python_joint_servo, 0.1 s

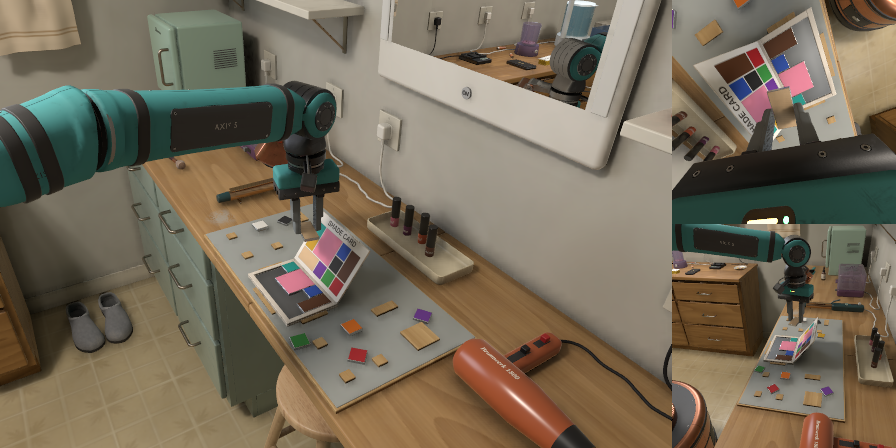R joints -29 8 92 -1 79 -59, 660 324 140, 1 -1 -100, -100 5 -1, 28. Base. Camera 393 -461 663, 32 78 -53, 93 -37 3
arm.servo_j([-0.499, 0.143, 1.611, -0.012, 1.377, -1.024])
arm.gripper.move(0.028)
base.move(0.000, 0.000, 0.000)

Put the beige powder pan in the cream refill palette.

arm.servo_j([-0.559, 0.076, 1.767, 0.000, 1.294, -1.142])
arm.gripper.move(0.024)
